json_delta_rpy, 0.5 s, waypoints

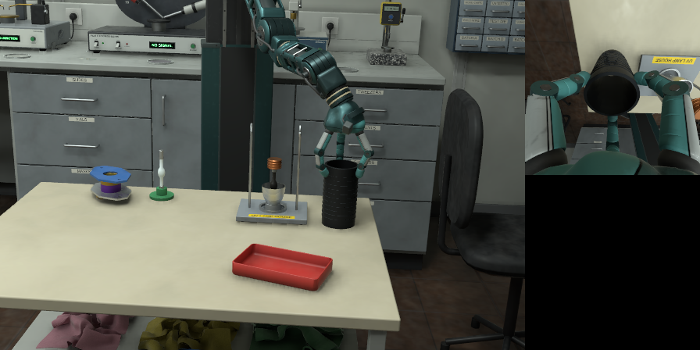R 622 199 138, 0 0 -100, -61 -79 0, 73, tips 0 -45 152, 38 22 152, -40 23 152. Base. Camera 2146 -159 602, -95 11 -30, 10 99 3

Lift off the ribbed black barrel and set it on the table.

{"arm": {"position": {"x": -0.8, "y": -0.7, "z": 1.5}, "rotation": {"roll": -0.1, "pitch": 0.1, "yaw": 0.0}, "grip": 0.61, "thumb": {"thumb_x": 0.0, "thumb_y": -8.5, "thumb_z": 0.2}, "index": {"index_x": 4.9, "index_y": 2.9, "index_z": 0.4}, "middle": {"middle_x": -4.9, "middle_y": 2.4, "middle_z": 0.4}}}
